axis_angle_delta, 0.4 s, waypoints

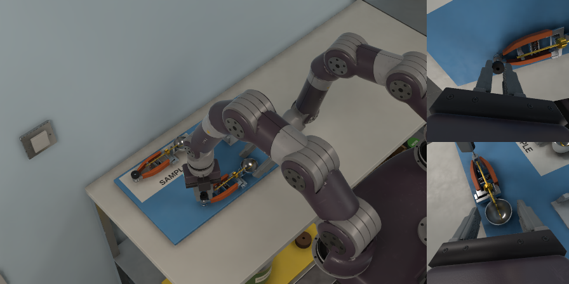R 485 42 42, 21 73 -65, 96 -28 -1, 72. L 490 224 65, -1 0 -100, -53 -85 1, 23. Base. Camera -239 803 1446, 48 -41 -78, -68 -73 -3

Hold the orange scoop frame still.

right rotation: 0.52 -0.79 -0.33 0.5; gripper: 4.6
left position: 0.0 0.0 0.0; gripper: 1.8
base: 0.0 0.0 0.0
